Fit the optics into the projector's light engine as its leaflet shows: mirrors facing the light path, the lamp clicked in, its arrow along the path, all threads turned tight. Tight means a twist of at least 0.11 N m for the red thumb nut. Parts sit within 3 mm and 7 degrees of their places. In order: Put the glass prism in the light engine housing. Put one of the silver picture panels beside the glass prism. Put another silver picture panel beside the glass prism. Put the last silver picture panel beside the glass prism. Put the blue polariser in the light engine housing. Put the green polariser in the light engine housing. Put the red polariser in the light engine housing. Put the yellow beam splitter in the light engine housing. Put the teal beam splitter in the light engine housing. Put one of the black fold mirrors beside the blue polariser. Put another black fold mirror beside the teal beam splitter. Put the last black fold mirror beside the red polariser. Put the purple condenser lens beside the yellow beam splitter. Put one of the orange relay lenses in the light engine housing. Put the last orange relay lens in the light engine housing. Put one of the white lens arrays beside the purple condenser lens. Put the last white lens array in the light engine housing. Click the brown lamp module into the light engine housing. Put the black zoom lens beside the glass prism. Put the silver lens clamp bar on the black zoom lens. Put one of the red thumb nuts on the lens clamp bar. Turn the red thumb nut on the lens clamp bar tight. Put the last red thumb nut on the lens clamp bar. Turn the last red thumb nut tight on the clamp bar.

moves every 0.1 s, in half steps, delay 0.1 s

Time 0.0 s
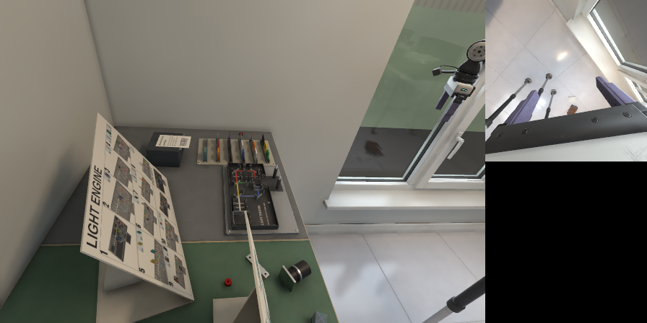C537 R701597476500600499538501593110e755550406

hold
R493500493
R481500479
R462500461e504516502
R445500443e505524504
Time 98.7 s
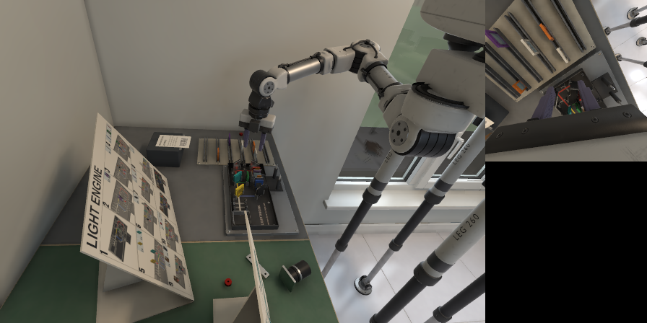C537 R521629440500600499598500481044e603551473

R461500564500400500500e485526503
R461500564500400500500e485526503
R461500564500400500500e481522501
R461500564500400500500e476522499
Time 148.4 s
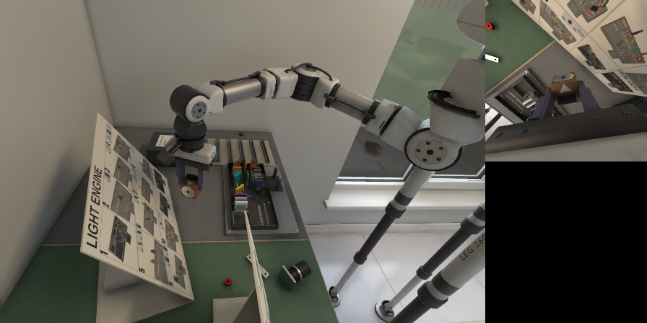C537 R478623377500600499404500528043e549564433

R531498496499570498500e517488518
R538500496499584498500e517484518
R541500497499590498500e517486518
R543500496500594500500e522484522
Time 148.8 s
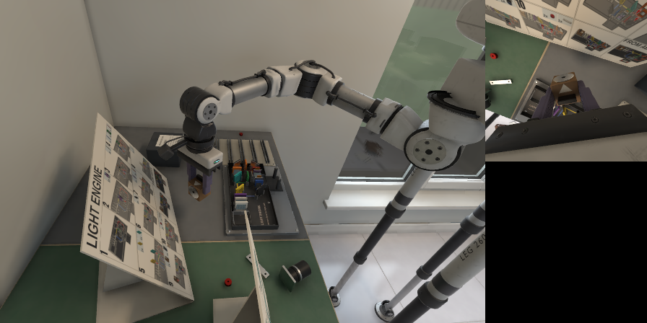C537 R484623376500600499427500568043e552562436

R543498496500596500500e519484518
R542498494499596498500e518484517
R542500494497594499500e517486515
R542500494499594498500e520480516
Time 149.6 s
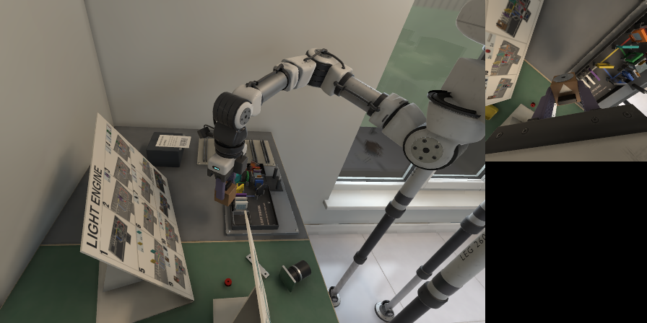C537 R502623374500600499551501586043e560555443

R542500494500594500500e518476509
R540506495497590499500e516478506
R536516496497580499500e516480506
R525528498499556498500e507494503
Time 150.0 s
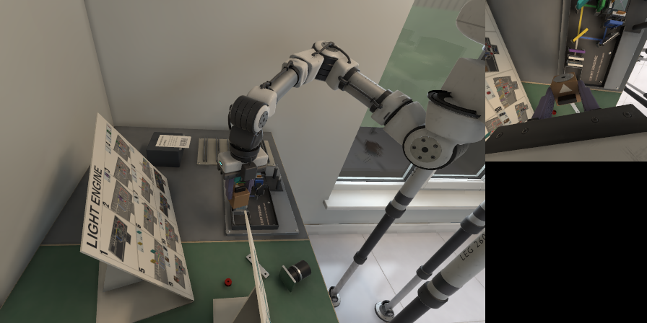C537 R510623373500600500593501537043e563550445

R513534498500530500500
R504526499500512500500
R502512499
hold
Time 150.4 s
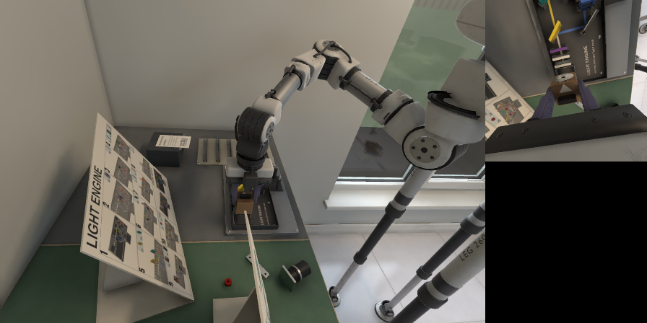C537 R514629372500600499599500510043e564550445

hold
hold
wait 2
R500520500
R500538500
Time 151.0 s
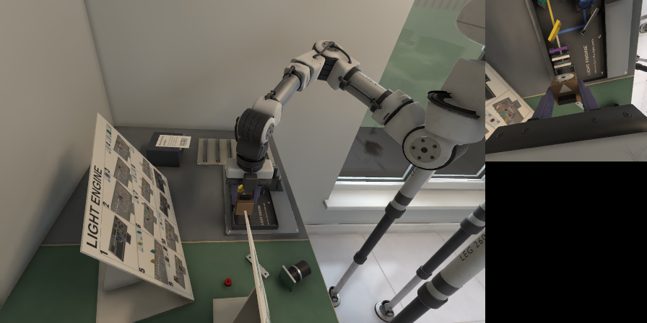C537 R514630372500600499600500510043e564550445

R500546500500498500500
R500540500
R501534502
R500530500
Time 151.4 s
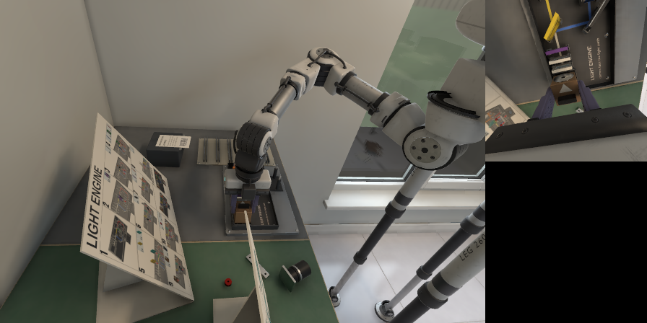C537 R514639372500600499599500511043e562555445

R500526500e493510497
R500528500e495506496
R500522500e496506498
hold
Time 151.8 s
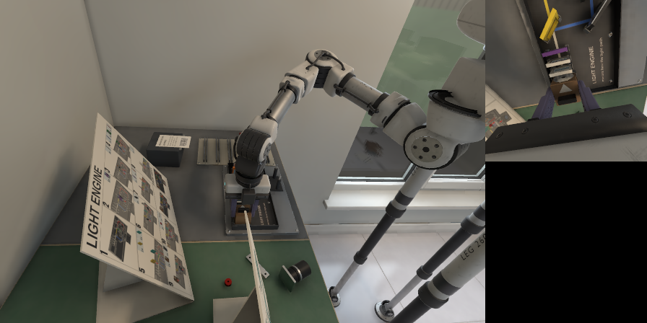C537 R514642372500600499599501511044e561557445

hold
hold
R500504500
R500496500
R500494500
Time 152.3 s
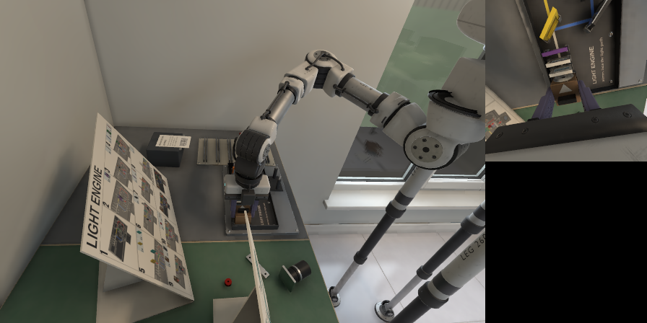C537 R514642372500600499599500511043e561557445

hold
hold
R500500500
R500504500
R500506500
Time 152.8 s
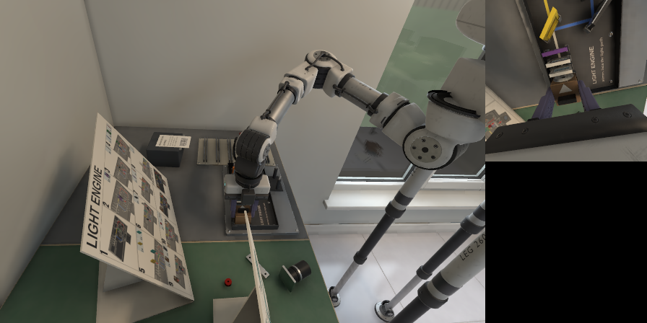C537 R514642372500600499599500511043e561557445

hold
hold
R500506500500500500521
hold
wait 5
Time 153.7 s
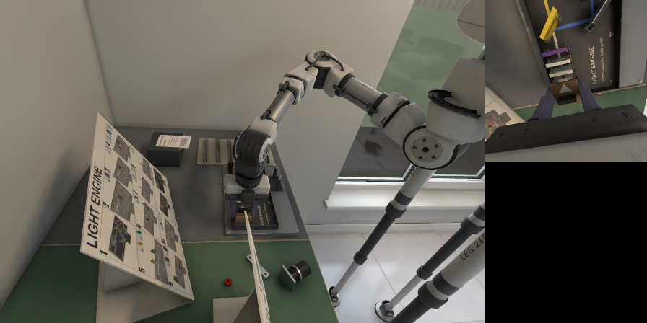C537 R514642372500600499599500511043e561557445

hold
hold
R500500500
R500488500
R500468500
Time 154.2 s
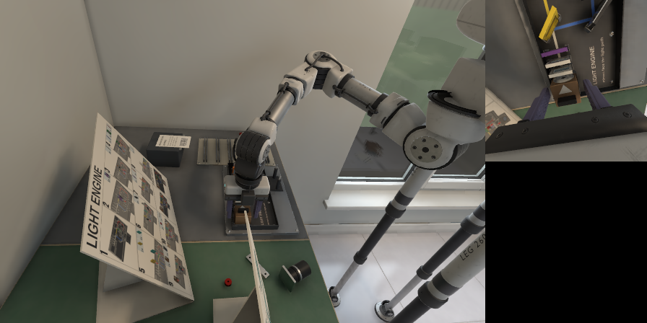C537 R514643372500600499599500511064e561558445

R506446494500492500500
R514432481500474500500e508462494
R526442463500448500500e498470487
R539470443500422500500e483492482
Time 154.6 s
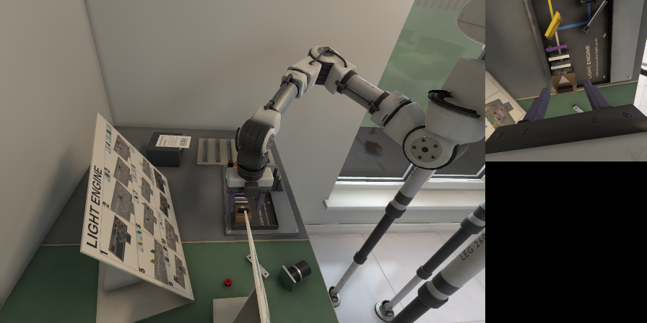C537 R515633371500600499598501518064e563553445

R547494430500404500500e471508474
R549502426503398501500e463508467
R551502428503398501500e462512465
R551500428500398500500e462512461
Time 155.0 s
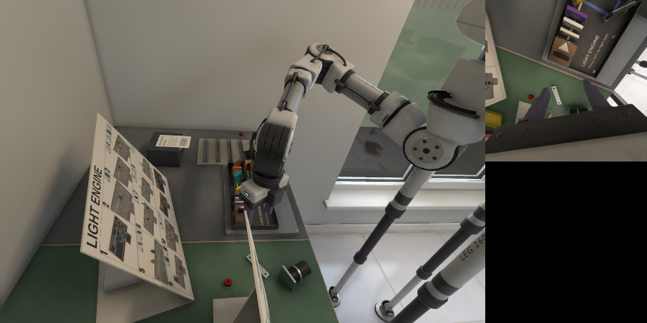C537 R524630358499600499569501573064e558552440

R551500428500398500500e461514456
R551500428500398500500e460512450
R549502429502402499500e458512444
R547504433500406500500e462514446
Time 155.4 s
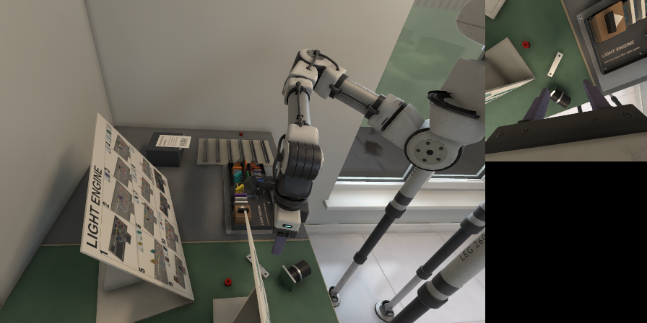C537 R534629343499600499502501600064e550555431

R537516447500424500500e468518452
R523532466500452500500
R511534483500478500500
R504520495
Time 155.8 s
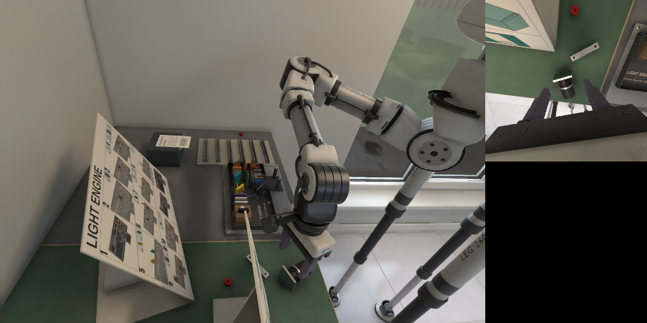C537 R542633332499600500451500587064e543558421

R502506499500498500500
hold
hold
R498500501
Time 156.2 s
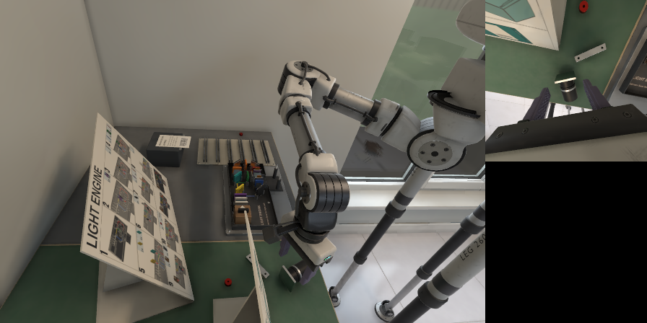C537 R543635331500600500448500585064e542560420

hold
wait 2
R499520498
R495540496
R495548496
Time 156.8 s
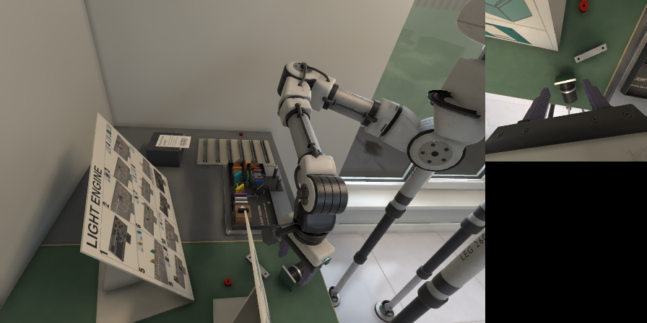C537 R542638331500600500448500585064e542560420

R497540499
R500524500
R500510500
hold
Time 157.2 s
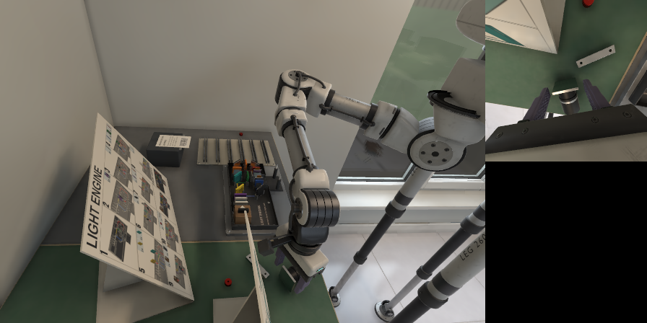C537 R542645331500600500448500585064e541565419

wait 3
R500500500500500500460
R500500500500500500460
R500500500500500500460
hold
R500500500500500500460
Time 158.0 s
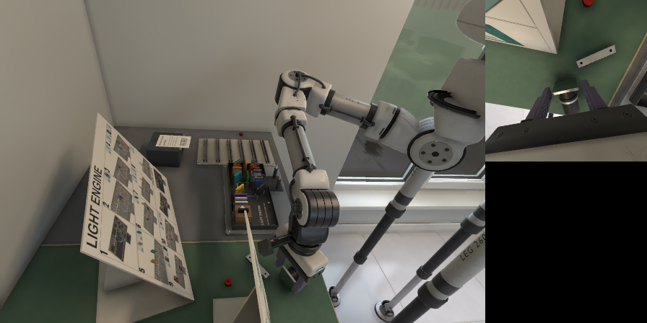C537 R542645331500600500448500585050e541566419

R500500500500500500490
R500496500500500500490e501490497
R500478500500500500490
R501454502
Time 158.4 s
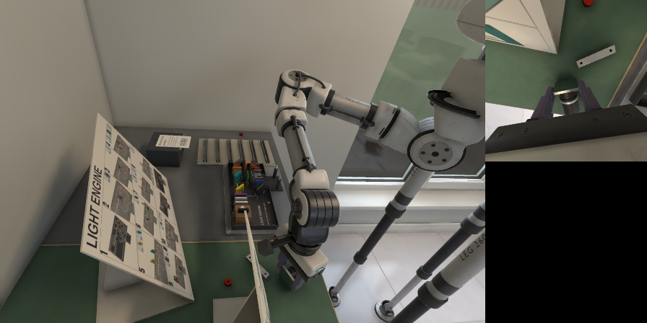C537 R542645331500600500448500585045e541565419

R501420504
R500398514e522448522
R495408554500508500500e544450559
R492438599499516498500e571468597
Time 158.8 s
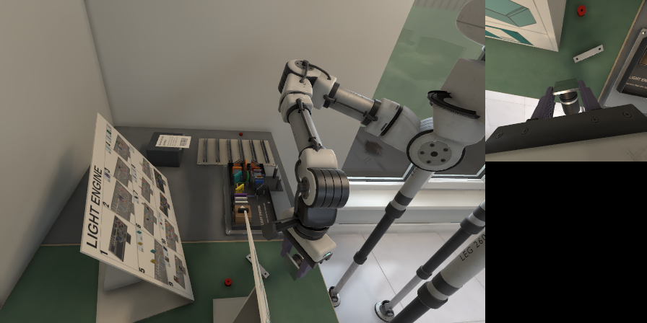C537 R542630332499600499448500585045e543557422

R487470629499520498500e592488617
R485490637502520499500e600498611
R487500639502520499500e609506603
R487502639502520499500e614510592
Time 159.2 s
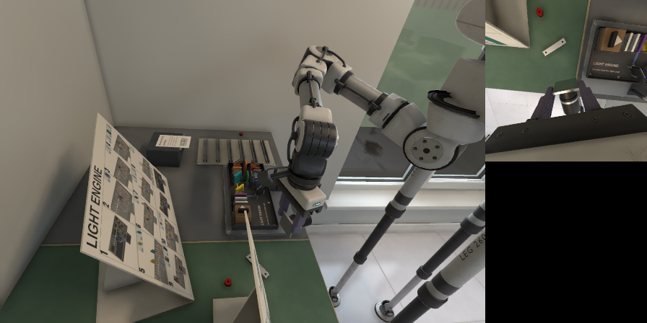C537 R539622355499600499459501591045e561553443

R485502640502520499500e618508580
R487500639502522499500e615510565
R487500639502522499500e612510553
R485500637500520500500e607510542
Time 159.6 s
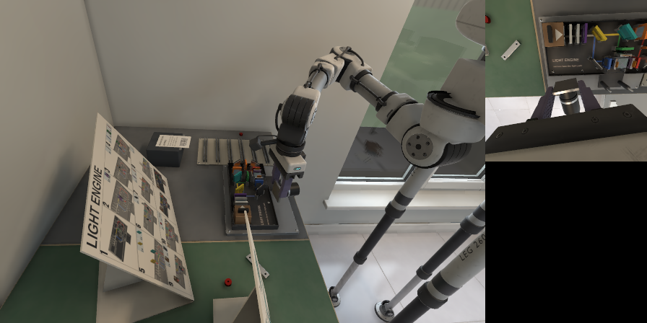C537 R536622384500600499472501596045e585556460

R487508631500520500500e591512528
R488514616502518499500e575512522
R491528580503512501500
R494536542503506501500
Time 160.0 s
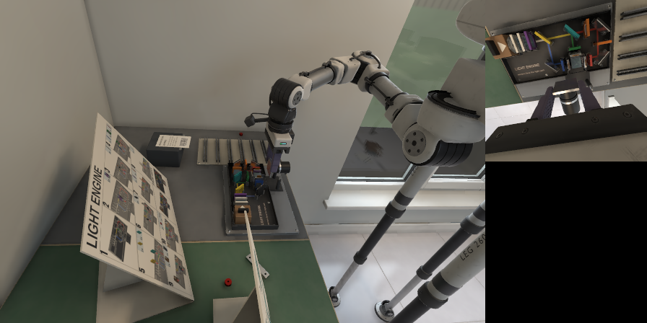C537 R534624410500600499486501599045e604559467

R497528514
hold
R500500500500500500500
hold
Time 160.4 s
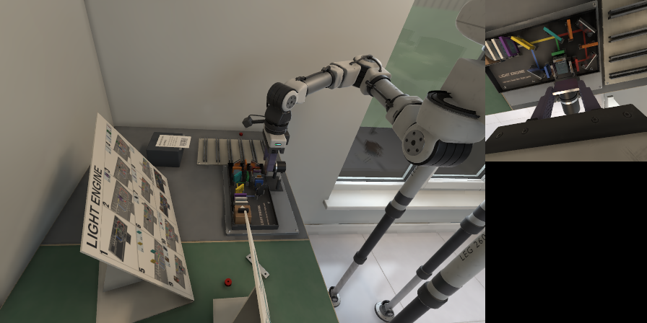C537 R533629416500600500489500599045e607561468

hold
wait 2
R501516497
R499534496500498500500
R499540496
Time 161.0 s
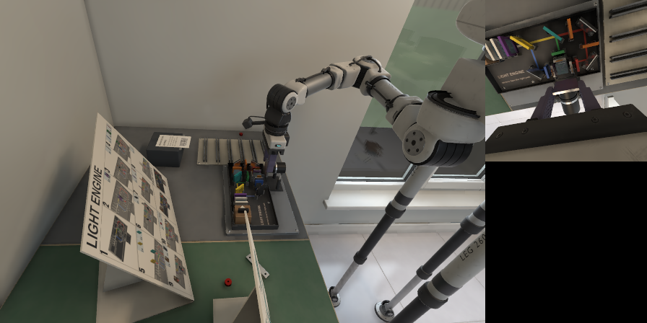C537 R533631415500600500489500599045e606562468

R499536498
R499530498e496508501
R500526500
R500522500
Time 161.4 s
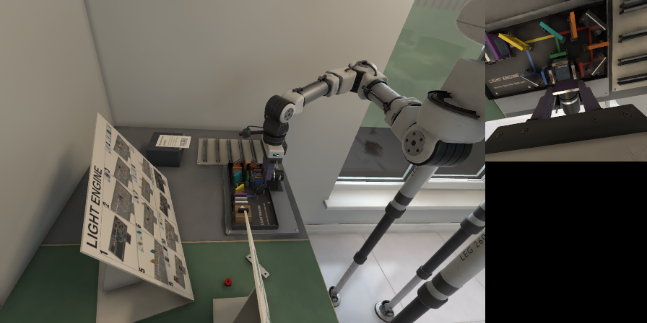C537 R533638415499600499488501599045e605566468

R500520500
hold
hold
R502508499499500498510
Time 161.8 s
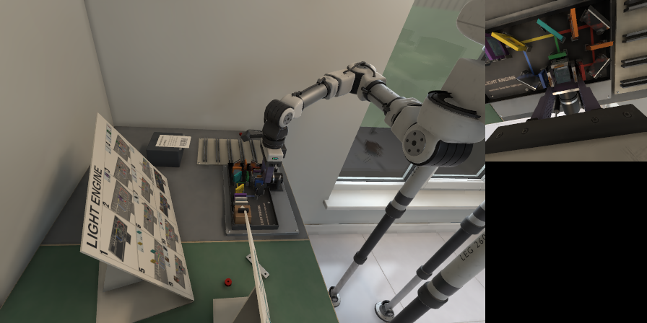C537 R533641415499600500488500599045e605567468

R502508499499500498508
hold
hold
R500504500500500500500
hold
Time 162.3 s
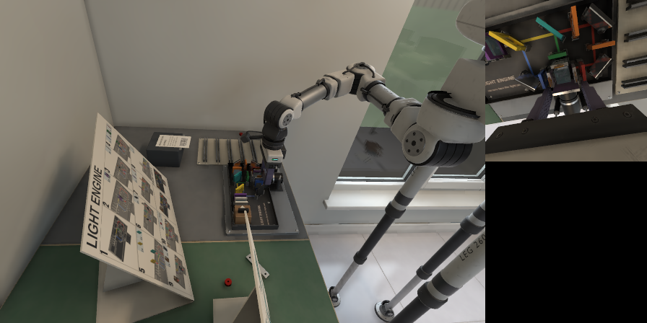C537 R533642415500600499488501599054e605568468

R500494500
R500478500
R499458496500502500500
R498444472500510500500
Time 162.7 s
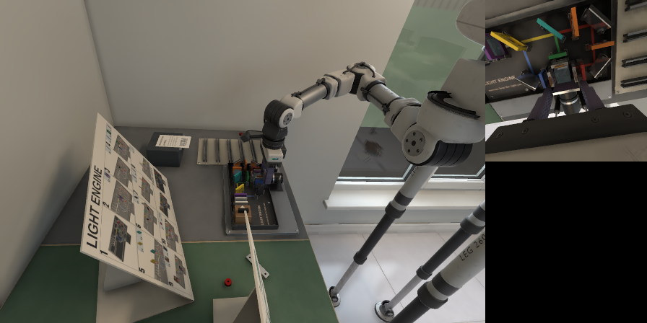C537 R533640415500600500488500599053e605567468

R495442441500520500500e461468488
R491462403500532500500e428470478
R487484376500542500500e401476467
R487498365497546499500e384490452
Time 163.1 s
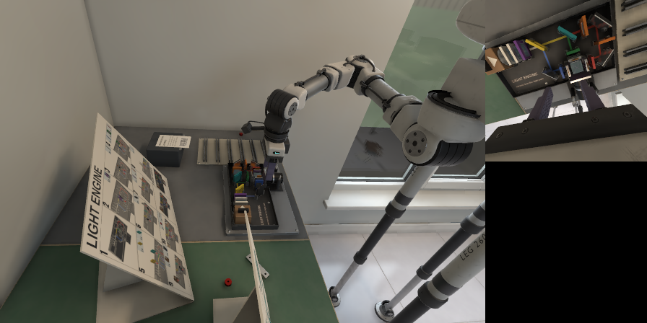C537 R532630404499600500502500600053e597561466

R487500362497546499500e383490443
R487500362498546501500
R487500362500548500500
R486500363498548501500e390494410
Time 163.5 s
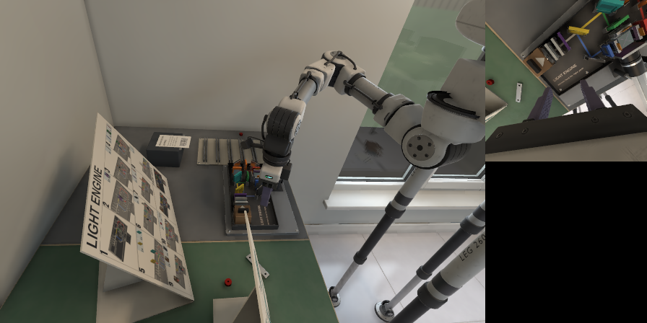C537 R529629376500600500534500594053e573559454

R488504366498546501500e399494402
R490520377498542501500e412506405
R490538394497536499500e428520413
R492550433498524501500
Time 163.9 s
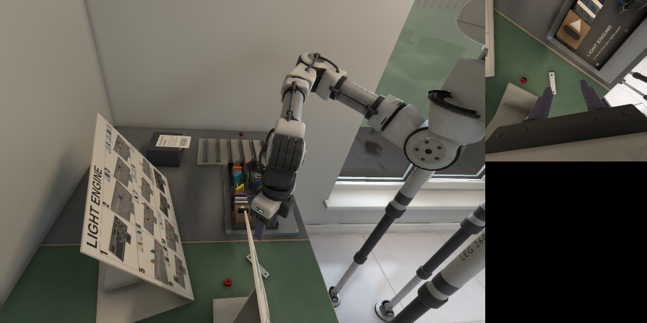C537 R527631349500600500562500579053e551558435

R496548469498512501500
R499532491
hold
hold
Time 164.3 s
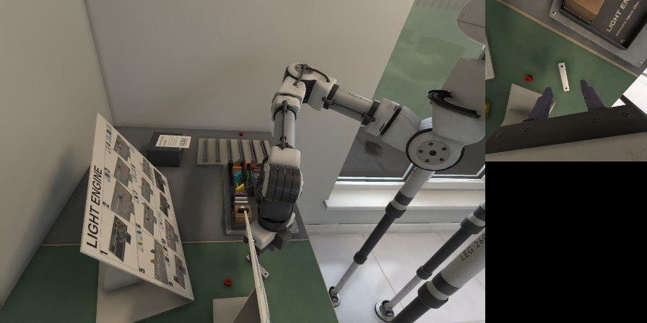C537 R526640339500600499571500571053e545563426

hold
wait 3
R499500503
hold
hold
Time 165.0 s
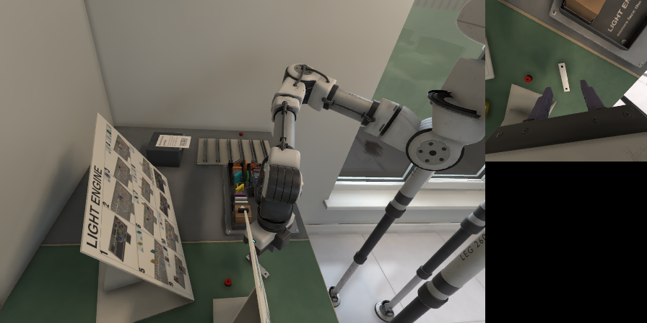C537 R526640340500600499570501571053e545563427

hold
R496516501500504500479
R493532500500508500500
R493546500500508500500
